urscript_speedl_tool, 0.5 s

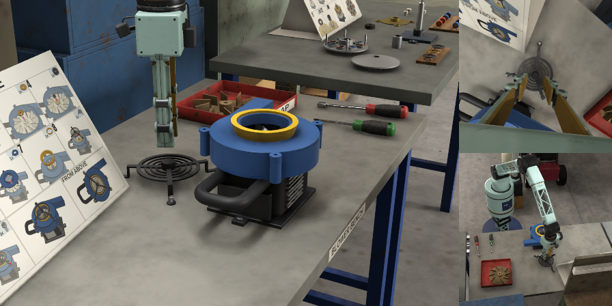R -120 498 1247, 1 100 -1, 5 1 100, 46. Base. Camera 603, 0 40 92, 100 0 0

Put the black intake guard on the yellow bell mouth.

speedl(in_tool([-0.001, -0.001, 0.013, 0.00, 0.00, 0.00]), a=5)
rq_move(189)
set_base([0.000, 0.000, 0.000])
